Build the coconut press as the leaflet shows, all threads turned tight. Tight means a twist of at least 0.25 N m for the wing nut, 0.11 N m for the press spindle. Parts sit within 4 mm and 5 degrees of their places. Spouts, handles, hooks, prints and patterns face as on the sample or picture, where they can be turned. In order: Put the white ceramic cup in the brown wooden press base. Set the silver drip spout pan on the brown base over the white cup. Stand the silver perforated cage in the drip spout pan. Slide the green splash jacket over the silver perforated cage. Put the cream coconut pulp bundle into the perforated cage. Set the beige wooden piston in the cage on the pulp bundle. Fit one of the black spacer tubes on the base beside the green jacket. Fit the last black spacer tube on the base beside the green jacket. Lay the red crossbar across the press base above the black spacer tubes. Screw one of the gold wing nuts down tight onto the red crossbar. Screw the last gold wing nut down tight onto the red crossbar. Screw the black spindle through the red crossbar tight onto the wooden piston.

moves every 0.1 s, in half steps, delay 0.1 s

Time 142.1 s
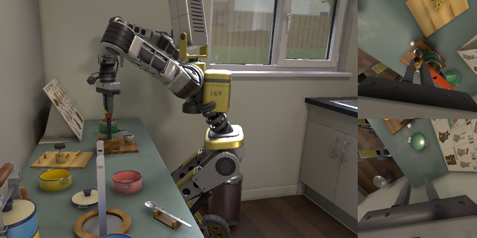C514 R418535652500600500400500502036e478501687 L428574555500600500438500579016e451500490

L497500499500604500500
L498500501500604500500e494514494
L498500501500606500500
L498500501501606502500
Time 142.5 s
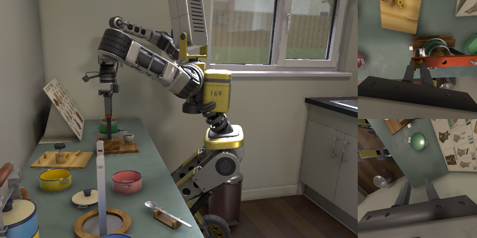C514 R418535652500600500400500502036e478501687 L428574555501600500513500599016e449505488

L498500501501606502500e496514493
L498500501500606500500
L498500501500606500500
L498500501502604499500e497514495
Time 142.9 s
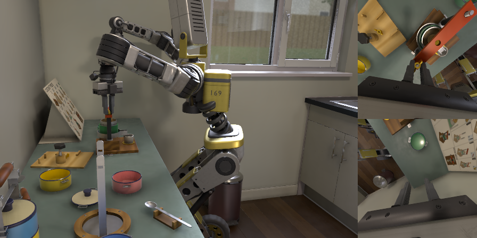C514 R418535652500600500400500502036e478501687 L428575555500600499580500560016e448508487

L498500501502604499500
L498500501500606500500
L498500501500606500500
L499500503500606500500e496510500
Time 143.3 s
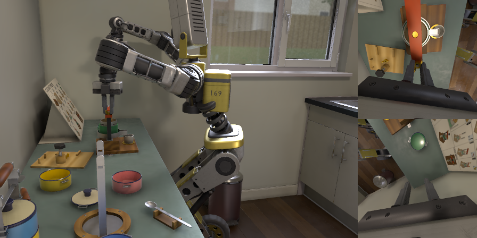C514 R418535652500600500400500502036e478501687 L427575555500600499599500485016e447512486

L501500502502606499500
L501500502502596499500
L500500500500580500500
L500500500500562500500e498504501
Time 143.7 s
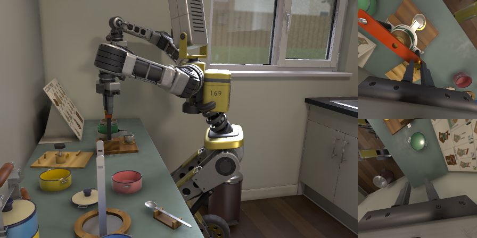C514 R418535652500600500400500502036e478501687 L427575555500600500564500423017e446515486

L500500500500544500500
L500500500500524500500
hold
L500500500500502500500
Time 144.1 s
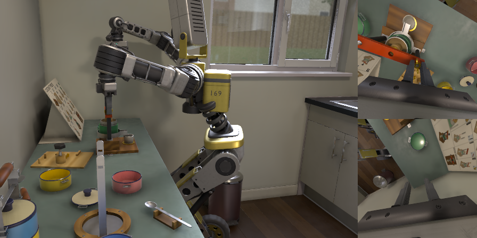C514 R418535652500600500400500502036e478501687 L427575555500600500540500408016e446516486

hold
hold
L500500500500508500500
L500500500500524500500
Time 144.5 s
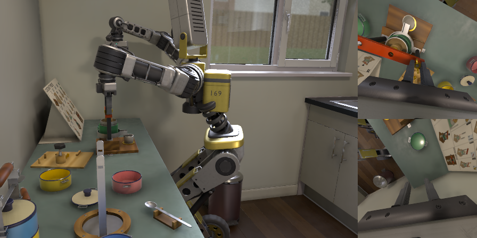C514 R418535652500600500400500502036e478501687 L427575555500600500539500408016e446516485

L500500500500534500500
L500500500500536500500
L500500500500532500500
L500500500500524500500e501496502
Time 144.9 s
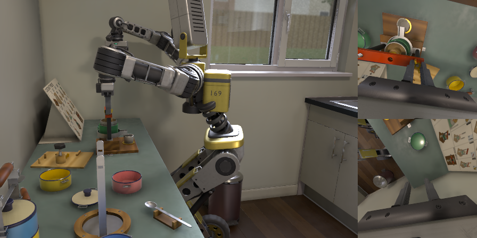C514 R418535652500600500400500502036e478501687 L427575555500600500517500401017e446517485

L500500500500516500500
hold
hold
L500500500500502500537
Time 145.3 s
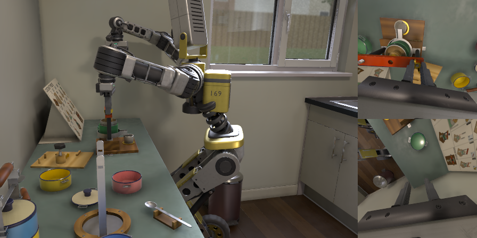C514 R418535652500600500400500502036e478501687 L427575555500600500508500400016e446517485

hold
hold
hold
hold
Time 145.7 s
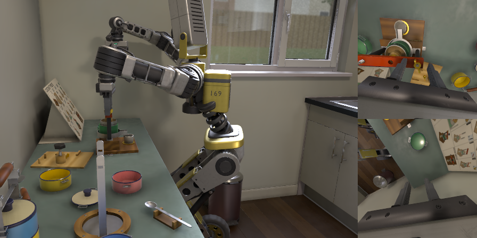C514 R418535652500600500400500502036e478501687 L427574555500600500508500400053e446517485

L500500500500488500500
L500500500500472500500
L500500500500454500500
L500500500500442500500
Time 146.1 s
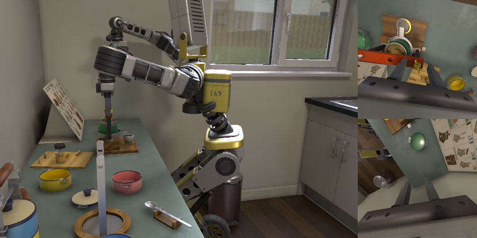C514 R418535652500600500400500502036e478501687 L427574555500600500522500402053e446517485

L500500500500444500500
L500500500500454500500
L500490500500470500500e504486502
L500474500
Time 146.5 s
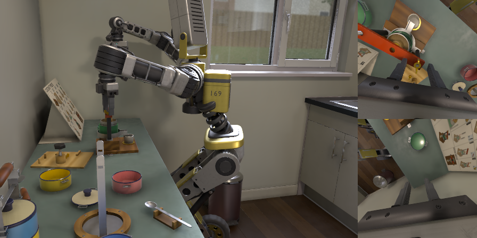C514 R418535652500600500400500502036e478501687 L427574555500600500557500418053e446516485

L493464497500492500500
L485464491500484500500
L473480484500474500500
L461502475500466500500
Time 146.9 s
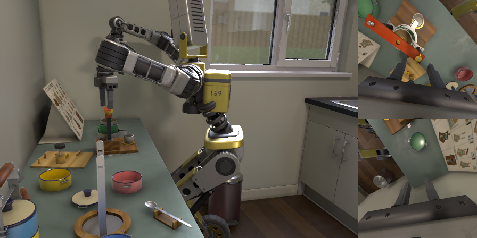C514 R418535652500600500400500502036e478501687 L425567554500600500565500424053e447513485

L456518471500462500500
L456524471500462500500
L456528471498462501500
L457528473498462501500
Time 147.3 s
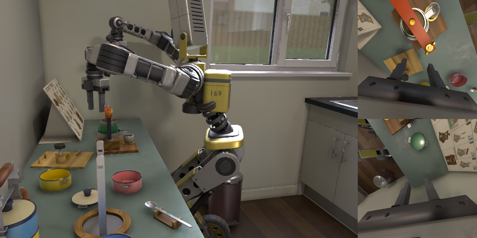C514 R418535652500600500400500502036e478501687 L416571548500600500584500446053e448515483

L457528473500462500500e499508498
L458530475500462500500e499506498
L460530473500462500500
L460530473500464500500
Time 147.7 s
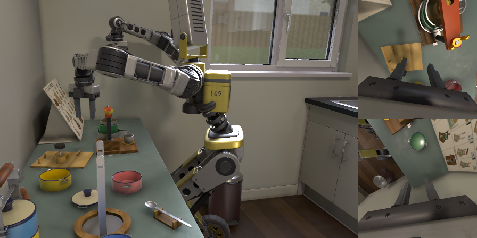C514 R418535652500600500400500502036e478501687 L406578542501600500596499473053e447517483

L460532473501462502500
L461532475499462503500
L461534475498462501500
L461534475500462500500
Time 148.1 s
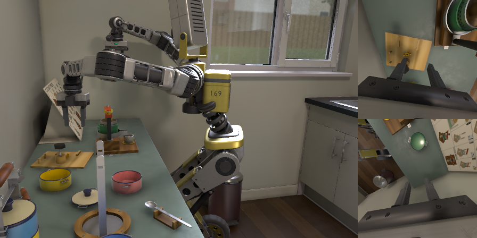C514 R418535652500600500400500502036e478501687 L397585536500600500600500501053e446520483

L463538479500462500500
L466540479500462500500
L476548484500470500500
L486558490498478501500
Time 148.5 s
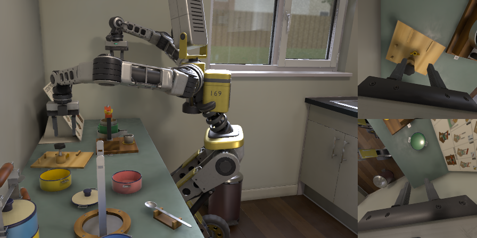C514 R418535652500600500400500502036e478501687 L390593532501600500596499530053e443524486

L493554497499486503500e491516508
L497544499
L500530500
L500516500
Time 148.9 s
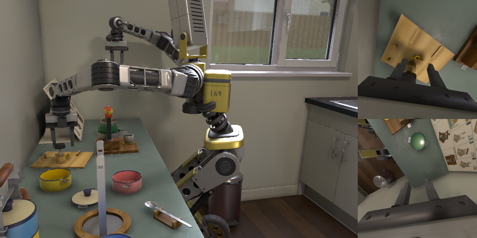C514 R418535652500600500400500502036e478501687 L388604531500600500593500538053e442528487

hold
hold
L500514500
L500530500
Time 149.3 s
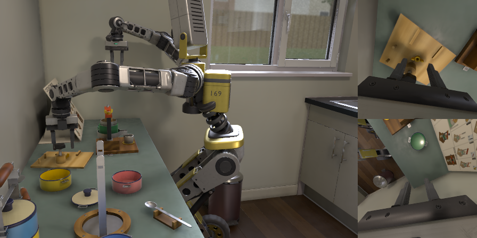C514 R418535652500600500400500502036e478501687 L388605531500600500593500537053e441529487

L502538499
L500534500
L500524500
L500512500
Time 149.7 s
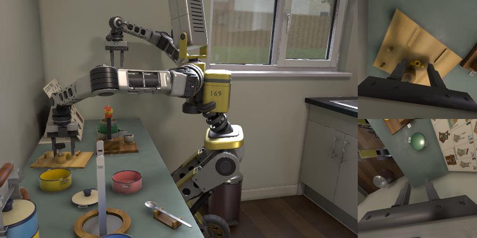C514 R418535652500600500400500502036e478501687 L388613531500600500593500537053e441532488

hold
hold
hold
L500498500500500500478
hold
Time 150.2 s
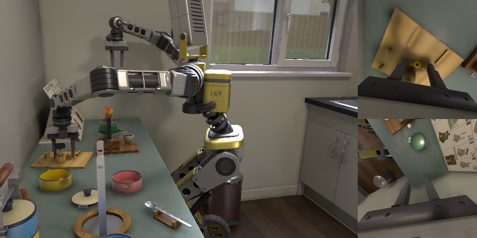C514 R418535652500600500400500502036e478501687 L388614531500600500593500537053e440533488

hold
hold
L500492500
L500480500500500500494
L500456500
